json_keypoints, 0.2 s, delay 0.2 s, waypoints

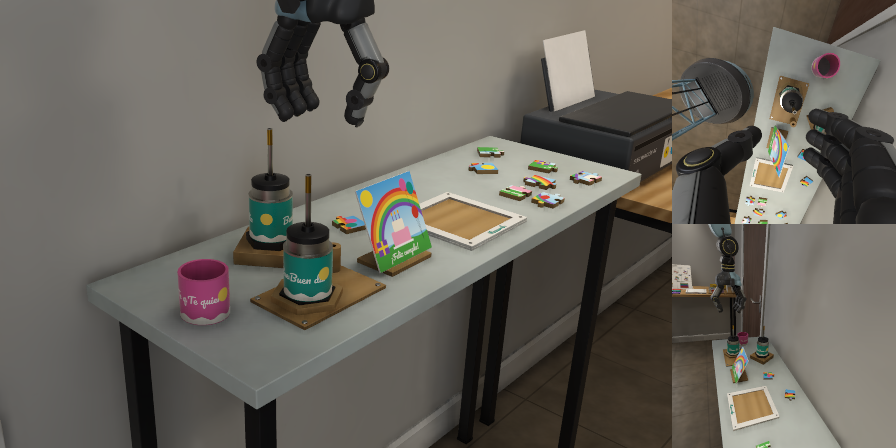R 628 -124 1142, 0 0 -100, 92 -39 0, 60, tips 0 -42 176, 30 40 178, 0 41 178, -30 40 178. Camera 481 843 1398, 12 -91 -40, -99 -14 2
{"arm": {"points": [628.7, -123.5, 1261.5, 591.8, -108.1, 1141.6, 665.1, -139.2, 1141.5], "thumb": [0.0, -42.4, 176.1], "index": [30.3, 40.4, 178.4], "middle": [0.0, 40.5, 178.4], "ring": [-30.3, 40.1, 178.4]}}

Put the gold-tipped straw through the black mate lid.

{"done": true}
